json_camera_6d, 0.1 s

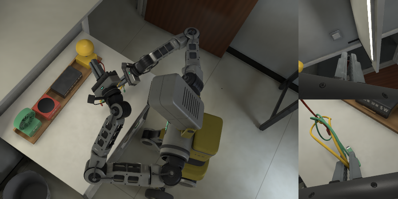R -163 -82 1547, -71 50 50, -39 -87 31, 6. L -209 -135 1092, -51 -83 21, 60 -52 -60, 7. Base. Camera 1516, 12 -40 -91
{"right": {"position": [-0.163, -0.082, 1.547], "rotation": [-0.583, -0.027, -0.812, -0.390, -0.868, 0.308], "gripper": 0.006}, "left": {"position": [-0.209, -0.135, 1.092], "rotation": [-0.612, 0.182, -0.770, 0.604, -0.521, -0.603], "gripper": 0.007}, "base": [0.000, 0.000, 0.000]}

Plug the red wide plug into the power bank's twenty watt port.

{"right": {"position": [-0.167, -0.069, 1.559], "rotation": [-0.599, 0.014, -0.801, -0.422, -0.855, 0.300], "gripper": 0.006}, "left": {"position": [-0.213, -0.123, 1.091], "rotation": [-0.612, 0.182, -0.770, 0.604, -0.521, -0.603], "gripper": 0.000}, "base": [0.000, 0.000, 0.000]}
